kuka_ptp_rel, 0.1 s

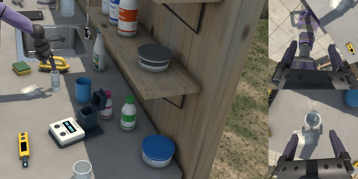R joints 107 -18 134 80 77 43 142, 448 -249 146, 25 -8 -97, -31 -95 0, 68. L joints 105 9 -85 89 103 -97 81, 326 -37 308, 0 0 -100, 0 -100 0, 68. Torso joints 522. Camera -522 -1073 826, 78 32 -54, 42 -90 9

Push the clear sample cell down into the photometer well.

R: PTP_REL {A1 -2.23, A2 1.26, A3 -0.68, A4 -3.61, A5 -0.66, A6 0.20, A7 1.77}
L: PTP_REL {A1 -0.01, A2 -0.02, A3 -0.01, A4 -0.07, A5 -0.01, A6 -0.01, A7 -0.05}
